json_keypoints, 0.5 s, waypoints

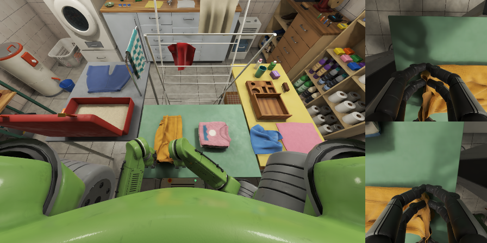R 223 11 873, 0 0 -100, -100 0 0, 0, tips 19 -5 147, 18 5 147, -18 10 146, -18 -7 144. L 224 176 874, 0 0 -100, 100 0 0, 0, tips 18 4 147, 18 -5 147, -18 -7 145, -18 9 144. Base. Head 0 62. Camera 94 0 1597, 47 0 -88, 0 -100 0
{"right": {"points": [222.9, 11.0, 993.4, 233.2, 11.4, 873.5, 213.2, 11.5, 873.4], "thumb": [18.8, -4.6, 146.9], "index": [18.4, 4.6, 147.2], "middle": [-18.4, 9.8, 145.9], "ring": [-18.4, -7.4, 144.5]}, "left": {"points": [223.1, 176.3, 993.7, 233.5, 176.2, 873.8, 213.5, 176.2, 873.7], "thumb": [18.1, 4.0, 146.7], "index": [18.4, -5.3, 146.9], "middle": [-18.4, -6.8, 145.0], "ring": [-18.4, 9.0, 144.2]}, "base": [0.0, 0.0, 0.000], "head": [0.001, 1.083]}

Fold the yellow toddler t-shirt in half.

{"right": {"points": [248.7, 10.3, 1032.1, 259.0, 10.4, 912.1, 239.0, 10.5, 912.1], "thumb": [18.7, 21.9, 130.2], "index": [18.4, -33.1, 120.4], "middle": [-18.4, -24.5, 124.2], "ring": [-18.4, 23.9, 124.9]}, "left": {"points": [250.4, 175.3, 1031.8, 260.6, 175.3, 911.8, 240.6, 175.3, 911.8], "thumb": [18.2, -21.3, 131.0], "index": [18.4, 31.4, 121.2], "middle": [-18.4, 25.1, 124.0], "ring": [-18.4, -21.6, 125.5]}, "base": [0.1, 0.0, 0.000]}
